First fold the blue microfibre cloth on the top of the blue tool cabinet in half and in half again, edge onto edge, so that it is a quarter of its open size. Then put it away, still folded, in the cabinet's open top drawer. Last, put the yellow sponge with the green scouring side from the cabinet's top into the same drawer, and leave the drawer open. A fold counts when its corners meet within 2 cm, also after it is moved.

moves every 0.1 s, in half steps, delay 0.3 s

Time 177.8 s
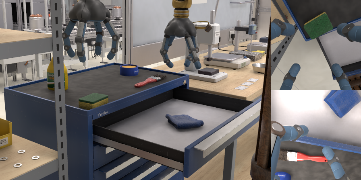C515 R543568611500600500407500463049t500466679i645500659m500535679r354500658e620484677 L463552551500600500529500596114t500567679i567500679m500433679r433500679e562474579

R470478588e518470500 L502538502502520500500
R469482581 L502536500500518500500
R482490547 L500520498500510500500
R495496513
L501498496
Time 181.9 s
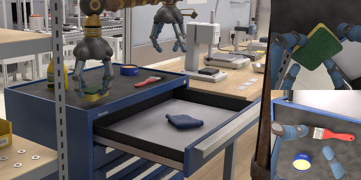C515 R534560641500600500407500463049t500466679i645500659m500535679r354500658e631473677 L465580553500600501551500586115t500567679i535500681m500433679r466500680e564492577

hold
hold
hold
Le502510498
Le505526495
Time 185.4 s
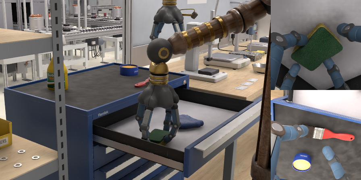C515 R535560641500600500407500463049t500466679i645500659m500535679r354500658e630473677 L519616535500600500551500586115t500567679i535500681m500433679r466500680e613504551

Li509500499r491500499
Li510500500r490500500
Li508500500r491500500
hold
hold
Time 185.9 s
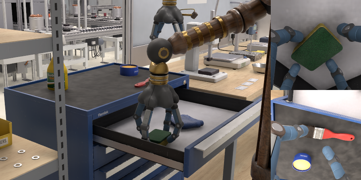C515 R535560641500600500407500463049t500466679i645500659m500535679r354500658e630473677 L519616535500600500551500586115t500567679i548500679m500433679r453500679e613504551

hold
L502472498e515498489
L502440500e527496477
L498422502e525496478
L493414503e517490489
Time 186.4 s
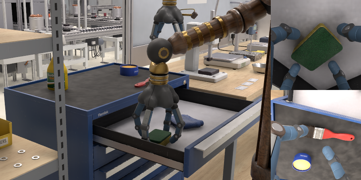C515 R535560641500600500407500463049t500466679i645500659m500535679r354500658e630473677 L519616535500600500551500586115t500567679i554500679m500433679r445500679e613504551

L484406509e507492497
L476400516e494494507
L467402522e482498519
L460408527e468502528
L453414531e456502538
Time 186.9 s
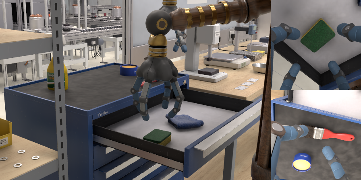C515 R535560640500600500407500463049t500466679i645500659m500535679r354500658e630473677 L516592537499600500551500586115t500567679i554500679m500433679r445500679e618503547

L445420538e446496546
L436426542e432496552
L436438542e430510545
L460464525e454516523
L487488505
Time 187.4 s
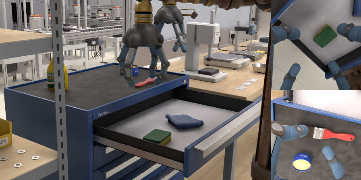C515 R535560641500600500407500463049t500466679i645500659m500535679r354500658e630473677 L504568547500600500551500586115t500567679i555500679m500433679r445500679e609502555

hold
hold
hold
hold
L498500500
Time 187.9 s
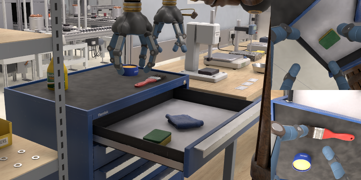C515 R535560640500600500407500463049t500466679i645500659m500535679r354500658e630473677 L497561551500600500551500586115t500567679i555500679m500433679r445500679e600504561

hold
hold
hold
hold
hold
